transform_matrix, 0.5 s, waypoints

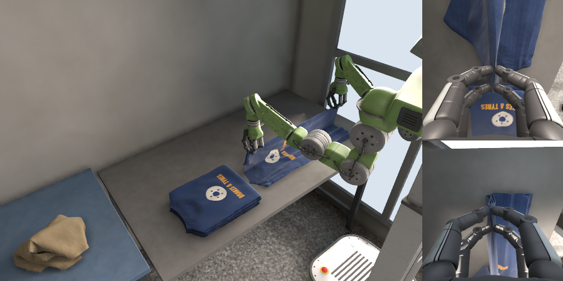R 550 -300 143, 0 0 -100, -100 0 0, 0, tips 18 -10 145, 18 6 143, -18 8 144, -18 -8 144. L 549 309 142, 0 0 -100, -100 0 0, 0, tips 18 10 145, 18 -6 143, -18 -8 144, -18 8 144. Base. Camera -332 1105 1106, 67 -43 -60, -58 -81 -6
right matrix: 0.000 -1.000 0.005 0.550 -1.000 0.000 -0.001 -0.300 0.001 -0.005 -1.000 0.143; gripper: 0.000; thumb: 0.018 -0.010 0.145; index: 0.018 0.006 0.143; middle: -0.018 0.008 0.144; ring: -0.018 -0.008 0.144
left matrix: 0.003 -1.000 -0.001 0.549 -1.000 -0.003 0.002 0.309 -0.002 0.001 -1.000 0.142; gripper: 0.000; thumb: 0.018 0.010 0.145; index: 0.018 -0.006 0.143; middle: -0.018 -0.008 0.144; ring: -0.018 0.008 0.144
base: 0.000 0.000 0.000

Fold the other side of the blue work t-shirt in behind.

right matrix: 0.000 -1.000 0.001 0.550 -1.000 0.000 0.004 -0.300 -0.004 -0.001 -1.000 0.143; thumb: 0.018 0.004 0.138; index: 0.018 -0.010 0.136; middle: -0.018 -0.010 0.135; ring: -0.018 0.012 0.134
left matrix: 0.003 -1.000 -0.004 0.549 -1.000 -0.003 -0.003 0.309 0.003 0.004 -1.000 0.142; thumb: 0.018 -0.003 0.139; index: 0.018 0.010 0.136; middle: -0.018 0.011 0.135; ring: -0.018 -0.010 0.135
